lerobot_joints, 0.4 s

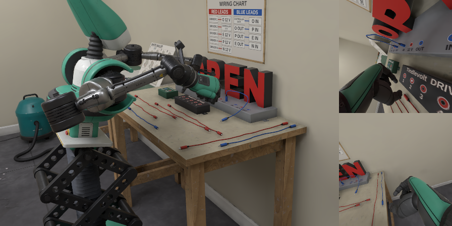R joints 103 139 -71 133 122 -53 36, 342 -413 252, 33 61 -72, 87 -50 -1, 11, tips 15 28 124, 15 66 125, 6 44 74, -10 40 66, -22 39 59. L joints 108 24 -104 67 60 -114 87, 600 261 93, -37 31 -87, -51 -86 -9, 11, tips 15 -28 124, 15 -65 126, 6 -43 75, -10 -40 66, -21 -40 59. Torso joints 176. Base. Camera -262 -1407 578, 40 86 -31, 90 -44 -6
{"right_j1.pos": 102.6, "right_j2.pos": 139.0, "right_j3.pos": -70.9, "right_j4.pos": 132.6, "right_j5.pos": 121.6, "right_j6.pos": -52.9, "right_j7.pos": 36.5, "right_grip.pos": 12, "right_thumb_x.pos": 15.1, "right_thumb_y.pos": 28.4, "right_thumb_z.pos": 124.0, "right_index_x.pos": 15.4, "right_index_y.pos": 66.0, "right_index_z.pos": 125.5, "right_middle_x.pos": 6.1, "right_middle_y.pos": 43.6, "right_middle_z.pos": 74.4, "right_ring_x.pos": -9.5, "right_ring_y.pos": 40.1, "right_ring_z.pos": 65.8, "right_little_x.pos": -21.5, "right_little_y.pos": 38.7, "right_little_z.pos": 59.2, "left_j1.pos": 107.5, "left_j2.pos": 24.0, "left_j3.pos": -103.7, "left_j4.pos": 67.5, "left_j5.pos": 60.3, "left_j6.pos": -114.1, "left_j7.pos": 87.5, "left_grip.pos": 12, "left_thumb_x.pos": 15.3, "left_thumb_y.pos": -27.9, "left_thumb_z.pos": 124.2, "left_index_x.pos": 15.2, "left_index_y.pos": -65.3, "left_index_z.pos": 125.6, "left_middle_x.pos": 6.4, "left_middle_y.pos": -43.3, "left_middle_z.pos": 74.5, "left_ring_x.pos": -10.0, "left_ring_y.pos": -40.3, "left_ring_z.pos": 66.2, "left_little_x.pos": -21.1, "left_little_y.pos": -39.6, "left_little_z.pos": 59.5, "t1.pos": 176.5, "forward.pos": 0.0, "left.pos": 0.0, "turn_left.pos": 0.0}

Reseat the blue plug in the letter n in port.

{"right_j1.pos": 102.6, "right_j2.pos": 139.0, "right_j3.pos": -70.8, "right_j4.pos": 132.7, "right_j5.pos": 121.6, "right_j6.pos": -52.9, "right_j7.pos": 36.6, "right_grip.pos": 12, "right_thumb_x.pos": 15.1, "right_thumb_y.pos": 28.5, "right_thumb_z.pos": 124.0, "right_index_x.pos": 15.6, "right_index_y.pos": 66.2, "right_index_z.pos": 125.6, "right_middle_x.pos": 6.0, "right_middle_y.pos": 43.5, "right_middle_z.pos": 74.5, "right_ring_x.pos": -9.5, "right_ring_y.pos": 39.7, "right_ring_z.pos": 65.1, "right_little_x.pos": -21.4, "right_little_y.pos": 38.7, "right_little_z.pos": 59.2, "left_j1.pos": 107.5, "left_j2.pos": 24.0, "left_j3.pos": -103.7, "left_j4.pos": 67.4, "left_j5.pos": 60.3, "left_j6.pos": -114.0, "left_j7.pos": 87.4, "left_grip.pos": 12, "left_thumb_x.pos": 15.3, "left_thumb_y.pos": -28.0, "left_thumb_z.pos": 124.2, "left_index_x.pos": 15.4, "left_index_y.pos": -65.3, "left_index_z.pos": 125.5, "left_middle_x.pos": 6.4, "left_middle_y.pos": -43.3, "left_middle_z.pos": 74.6, "left_ring_x.pos": -10.1, "left_ring_y.pos": -40.3, "left_ring_z.pos": 65.7, "left_little_x.pos": -21.7, "left_little_y.pos": -39.7, "left_little_z.pos": 58.9, "t1.pos": 176.5, "forward.pos": -0.1, "left.pos": -107.1, "turn_left.pos": 0.0}
